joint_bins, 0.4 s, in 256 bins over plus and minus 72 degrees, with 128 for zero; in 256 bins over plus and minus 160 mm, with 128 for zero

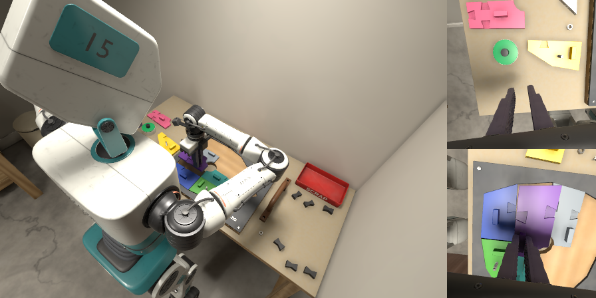R joints 84 18 -84 112 -94 96 6, 350 -19 93, 0 -1 -100, 100 -3 0, 11. L joints 105 79 -97 130 97 -94 -124, 330 321 137, 0 0 -100, 7 -100 0, 24. Torso joints 390. Base. Camera -87 -414 882, 55 34 -76, 58 -81 5

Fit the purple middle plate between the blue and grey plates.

123 125 122 125 121 124 125 0 128 128 128 128 128 128 128 48 128 128 128 128
